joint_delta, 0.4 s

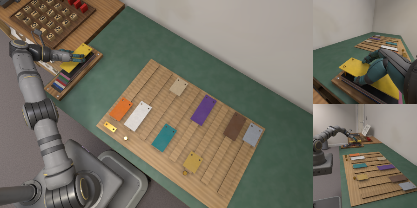R joints -54 69 23 38 104 -101 -14, 474 396 934, 69 0 -72, 12 -99 11, 49, tips 12 7 104, 18 64 106, 3 73 106. Torso joints 511. Base. Camera 247 -168 1702, 30 17 -94, 58 -81 4

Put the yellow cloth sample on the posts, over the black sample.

R498508499494499502502485t500506501i500500500m500494499 B500500500
